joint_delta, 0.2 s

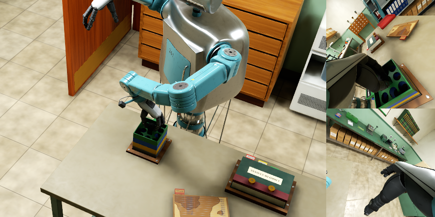R joints 122 14 -61 86 76 -115 66, 470 -51 516, 0 0 -100, 100 0 0, 96, tips 15 -12 123, 21 106 124, 4 106 125. L joints 102 27 -113 107 107 -102 -150, 361 190 129, 0 0 -100, 66 -75 0, 25, tips 17 -27 125, 21 -66 125, 4 -68 125. Torso joints 309. Base. Camera 1111 1349 1530, -41 -60 -68, -86 50 9

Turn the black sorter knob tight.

R500500500501500500501500 L511479485577395478369485t497490497i500505499m500502500 B500500500
